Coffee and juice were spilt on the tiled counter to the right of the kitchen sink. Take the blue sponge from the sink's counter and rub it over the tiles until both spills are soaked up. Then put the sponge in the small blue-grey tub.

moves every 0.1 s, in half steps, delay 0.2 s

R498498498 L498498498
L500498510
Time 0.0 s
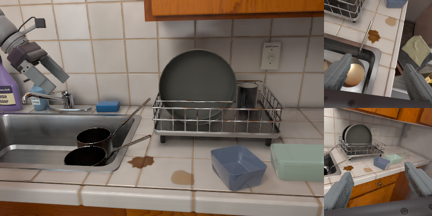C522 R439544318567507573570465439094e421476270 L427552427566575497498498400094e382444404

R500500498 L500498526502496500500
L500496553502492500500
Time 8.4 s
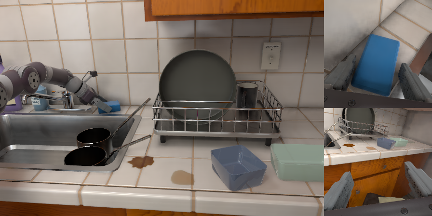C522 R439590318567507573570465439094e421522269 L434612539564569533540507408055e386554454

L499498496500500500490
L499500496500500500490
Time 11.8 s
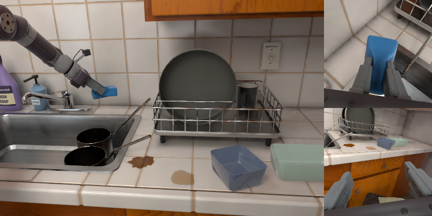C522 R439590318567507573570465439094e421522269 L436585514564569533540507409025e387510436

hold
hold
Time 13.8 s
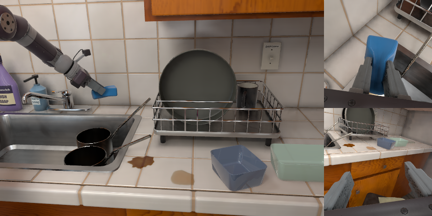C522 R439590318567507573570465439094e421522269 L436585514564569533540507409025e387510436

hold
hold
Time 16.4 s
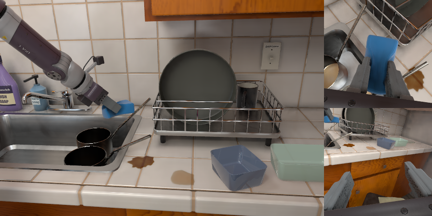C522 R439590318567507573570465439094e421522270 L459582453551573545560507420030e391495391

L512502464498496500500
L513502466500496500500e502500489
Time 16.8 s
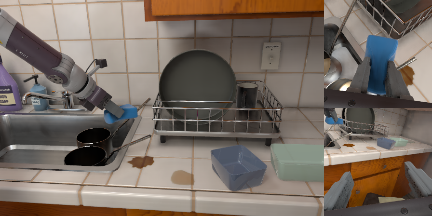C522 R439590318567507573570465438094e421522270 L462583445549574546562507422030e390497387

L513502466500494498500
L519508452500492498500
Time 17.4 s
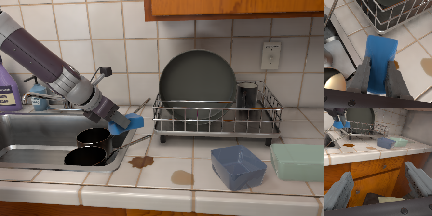C522 R439590318568507573570465438094e421522270 L469586428545573551569508428030e395496382

L533554442500486500500
L526568472500488500500
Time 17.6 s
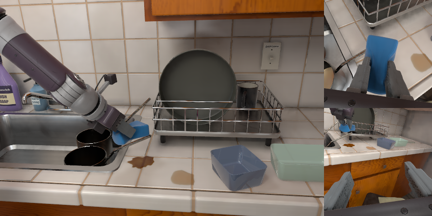C522 R439590318568507573570465438094e421522270 L473590419543573553572507431030e400499380

L520576499498490498500
L512572512498490498500
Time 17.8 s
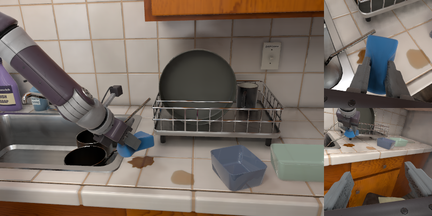C522 R439590317568507573570465438094e421522270 L476597415540573556576508435030e407504378

L507560515500492498500
L501546520
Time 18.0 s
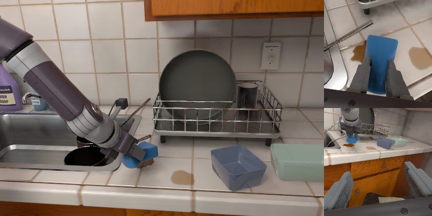C522 R439590318568507573570465438094e421522269 L478605417538573557579507439030e413510379

L497532529
L480516529500500500500
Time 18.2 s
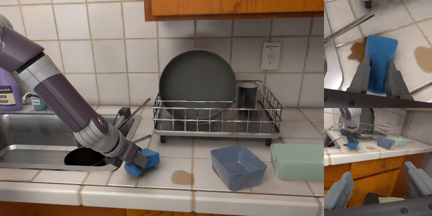C522 R439590318568507573570465438094e421522269 L479611418537573558580507440030e415514380

L459508523500498500508
L454506526
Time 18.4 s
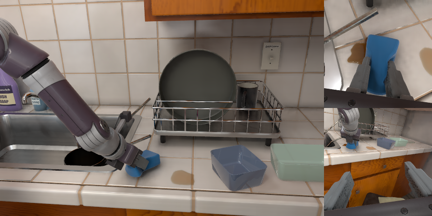C522 R439590317567507573570465438094e421522269 L477612421537573558580507440030e415515382

L461504535
L484504537498500502508
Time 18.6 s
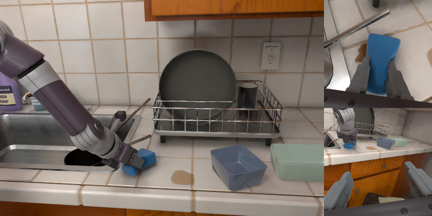C522 R439590317567507574571465439094e421522269 L473613424538572558580506440031e411515382

L509504531
L532504521500500502500
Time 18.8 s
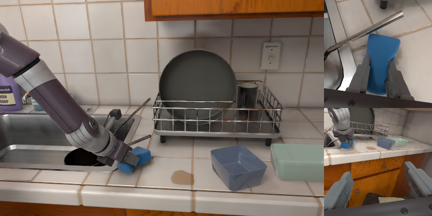C522 R439590317567507574571465439094e421522270 L471613427538573557580506440032e410515384

L546504509
L552502498
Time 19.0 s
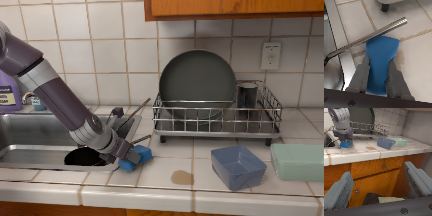C522 R439590317567507574570465439094e421522270 L474613429537573558580507440032e413516385

L551502490500500500508
L533502480
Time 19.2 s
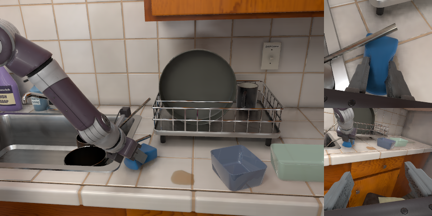C522 R439590318567507573570465438094e421522270 L480613429536573558580507441032e417517386

L511502470
L485502468498502498500
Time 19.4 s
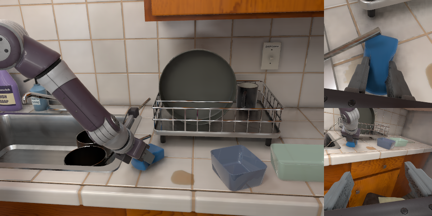C522 R439590318568507573570465438094e421522270 L484613427536573559580508441033e421517385

L459502474
L445502487
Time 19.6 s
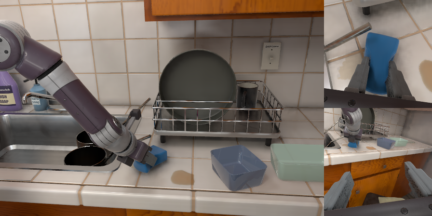C522 R439590318568507573571465438094e421522270 L483613424537572558580507440033e419517383

L442504503
L449504520
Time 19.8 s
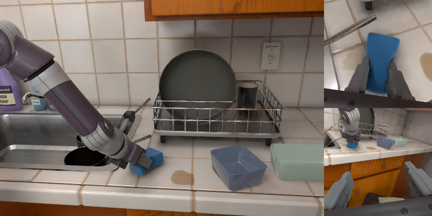C522 R439590317567507573570465438094e421522269 L478613422538572558580507440033e415516382

L461504533
L483504535
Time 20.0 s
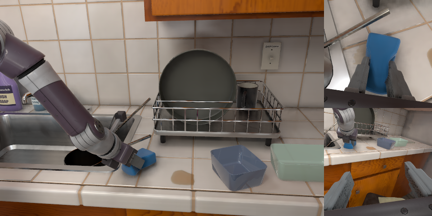C522 R439590317567507574571465438094e421522269 L473613424538572558580506440033e412515382

L509502531
L532502521
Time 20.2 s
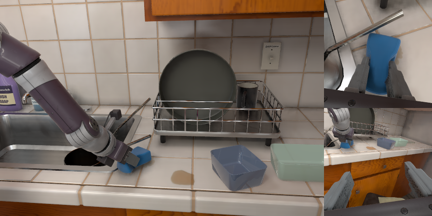C522 R439590317567507574571465439094e421522269 L471613427537573557580506440033e410515384

L546504511
L552502498
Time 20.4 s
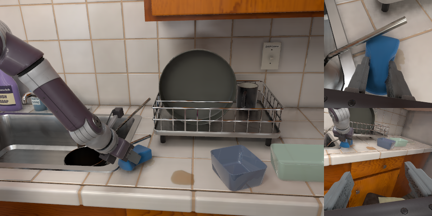C522 R439590317567507574570465439094e421522270 L474613429537573558580507440033e413516385

L551502490
L535502480
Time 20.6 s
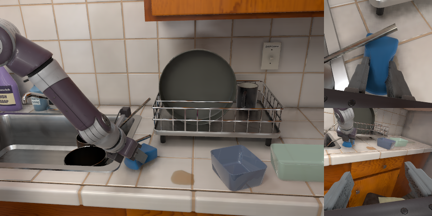C522 R439590318567507573570465439094e421522270 L480613429536573558580507441033e418517386

L513502468
L514500461500512500500
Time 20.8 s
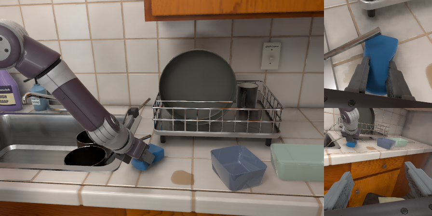C522 R439590318568507573570465438094e421522270 L484613427536573558580507441033e420517385

L536498460498526500500
L558500458498534500500
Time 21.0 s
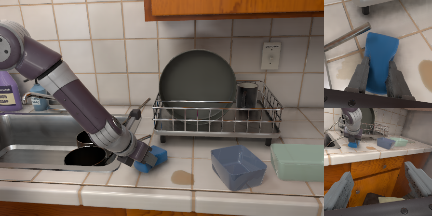C522 R439590318568507573570465438094e421522270 L486613423538572557578508438033e421517383

L568500457498538500500
L565500461498538500500
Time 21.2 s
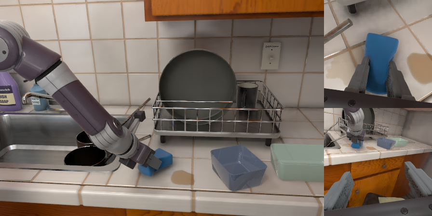C522 R439590317568507573570465438094e421522269 L492613419545573552570508429033e422518382

L553502467498538498500
L533504478498530498500
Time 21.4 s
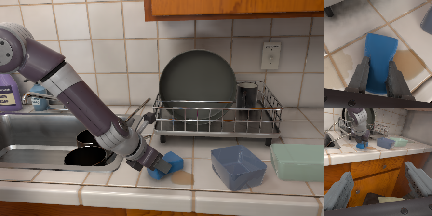C522 R439590318568507573570465438094e421522270 L499613414551573546560508420033e424519382

L511502492
L502502498
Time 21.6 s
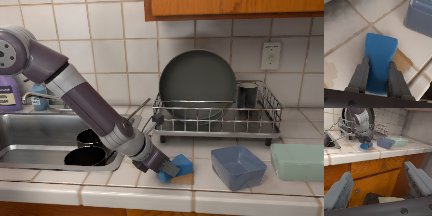C522 R439590318567507573571465439094e421522270 L503613412556573539550508414033e424520382

L500502500500502500500
hold
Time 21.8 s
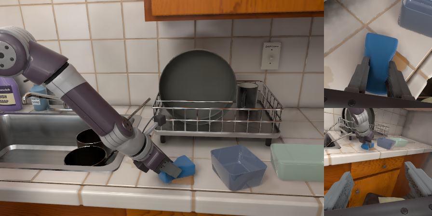C522 R439590318567507573570465439094e421522270 L503613411557573538549507413033e424521382

hold
L505502481498502500500
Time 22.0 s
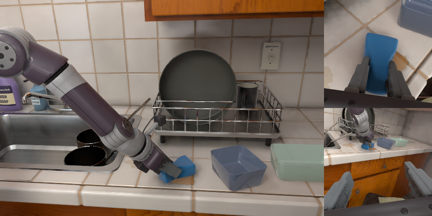C522 R439590318567507573570465439094e421522270 L503613411557573538549508413033e424521382

L514502451498504500500
L524502446498506500500
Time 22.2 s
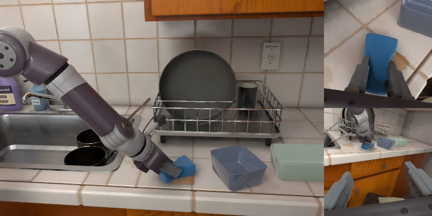C522 R439590318567507573570465439094e421522269 L504613410557573538548507413033e424521382

L529502465498506500500
L531502491498508500500
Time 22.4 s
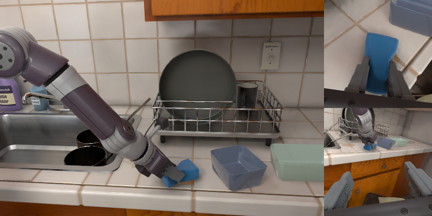C522 R439590318568507573570465438094e421522270 L506613404558573537547508412033e426521379

L531502513500508500500
L524502533500506500500
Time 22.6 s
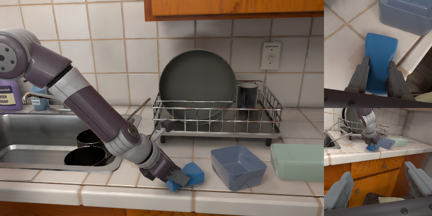C522 R439590317568507573570465438094e421522270 L510613402558573536545507411033e428521379

L511502543500506500500
L497502545500506500500
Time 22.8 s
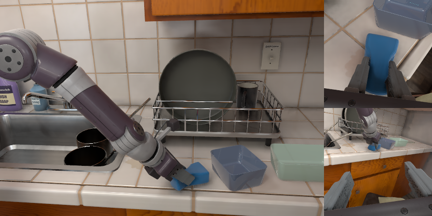C522 R439590317568507573570465438094e421522269 L513613405559573534543508410033e430522381

L482502541500506500500
L470502527500506500500
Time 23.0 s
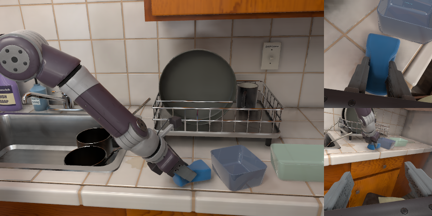C522 R439590317567507573570465438094e421522269 L513613409560573533541507409033e429523383

L463502510500506500500
L464502492500504502500
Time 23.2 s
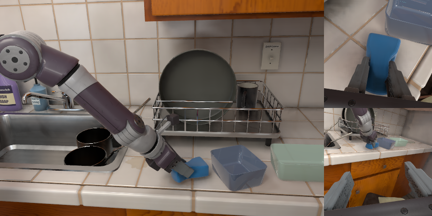C522 R439590318567507574571465439094e421522270 L511613412562572531539507408033e426523385

L470504475498504502500
L482504462498506502500
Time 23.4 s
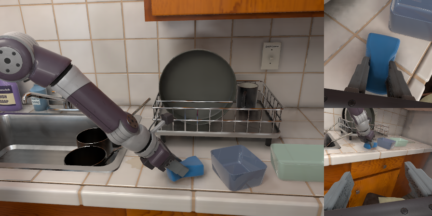C522 R439590318567507574571465439094e421522270 L507613411562572531537507407033e422523384

L495504458498506502500
L510504464498506502500
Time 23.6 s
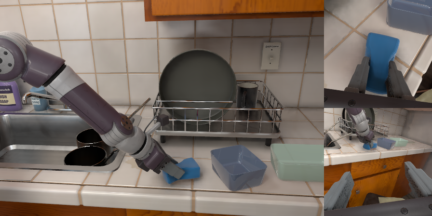C522 R439590318567507574571465439094e421522270 L506613408563572529535507407033e420523383

L523504478500508502500
L530502495
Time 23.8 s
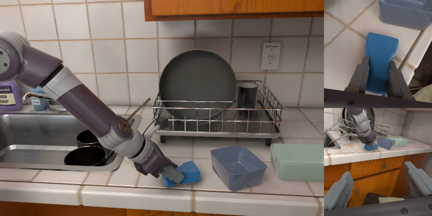C522 R439590318567507574570465439094e421522270 L507613404563573528534507406033e422522381

L531502513
L523502531
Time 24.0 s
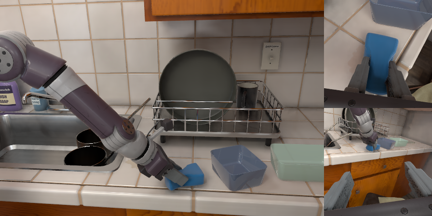C522 R439590317568507573570465438094e421522269 L510613403563573527531508405033e425522381

L511502543
L497502545
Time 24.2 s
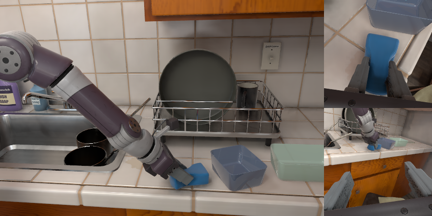C522 R439590317568507573570465438094e421522269 L513613406563573526531508405033e427523383

L482502539
L470502527500500500500
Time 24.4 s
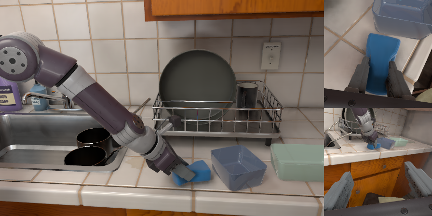C522 R439590317568507573570465438094e421522269 L513613409563573526531507405033e427524385

L463502510
L464502492
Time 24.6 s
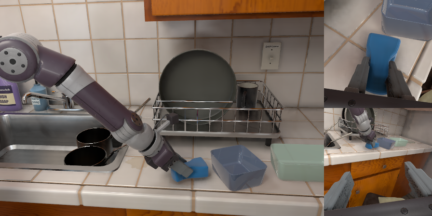C522 R439590318567507574571465439094e421522270 L511613412564573526531507405033e424524386

L469504473
L483488472
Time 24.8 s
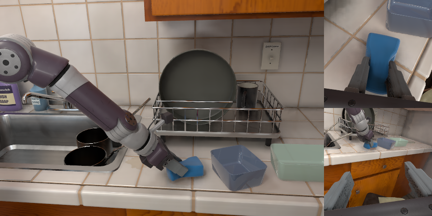C522 R439590318567507574571465439094e421522270 L507613412564572526531507405033e420524385

L498462488
L514432500500498500500
